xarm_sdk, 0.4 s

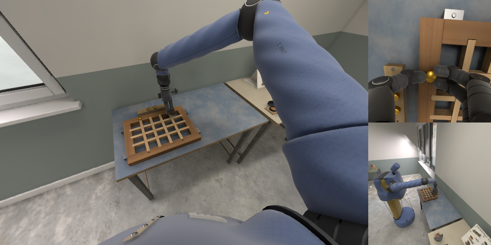R 818 52 42, 0 -1 -100, -95 -32 0, 14, tips 0 -19 157, 15 17 160, -15 19 160. Base. Head -5 47. Camera 136 -10 644, 67 -6 -74, -8 -100 0
arm.set_servo_cartesian([818.2, 51.6, 41.9, 179.7, -0.4, -71.2])
arm.set_gripper_position(77)
arm.move_thumb(0.0, -18.5, 157.3)
arm.move_index(15.2, 16.7, 159.8)
arm.move_middle(-15.2, 18.9, 160.1)
base.move(0.0, 0.0, 0.0)
head.move(-4.9, 47.2)

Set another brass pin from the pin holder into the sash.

arm.set_servo_cartesian([819.1, 52.1, 42.7, 179.9, -0.4, -71.2])
arm.set_gripper_position(108)
arm.move_thumb(0.0, -21.8, 157.5)
arm.move_index(15.2, 20.1, 160.0)
arm.move_middle(-15.2, 22.4, 160.3)
